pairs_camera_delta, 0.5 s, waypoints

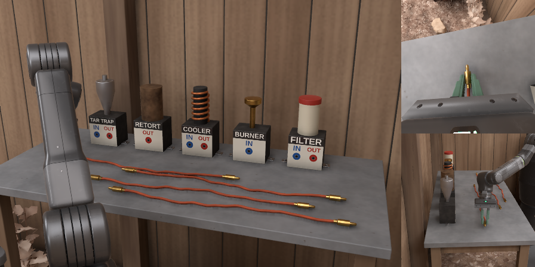R -496 54 1561, -35 82 46, 41 -30 86, 14. Base. Camera 589, -1 -94 -33

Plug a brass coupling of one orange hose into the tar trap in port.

position x=+20 y=-44 z=-3 rotation rx=+0.1 ry=+27.0 rz=+9.4 grip=-14 | base forward=+0 left=+0 turn_left=+0.0
